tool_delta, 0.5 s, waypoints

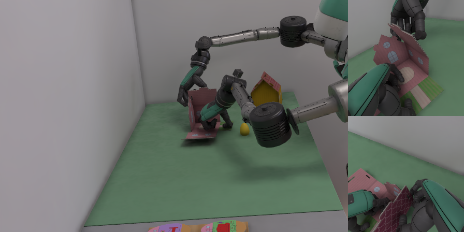R 24 521 1964, 29 84 -46, -95 29 -8, 26, tips 16 18 107, 16 75 108, 6 43 74, -9 40 66, -21 39 60. L 81 596 1895, 16 93 34, 91 0 -42, 25, tips 16 -19 106, 16 -75 108, 6 -43 75, -10 -40 66, -21 -39 60. Base. Camera 1375, -3 27 96, 99 12 0

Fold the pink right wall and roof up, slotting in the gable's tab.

R505501504500500501499t500500500i500499500m500500500r500500500l500500500 L497501507499500500501t499501501i499499502m500500500r500500500l500500500 B500500500
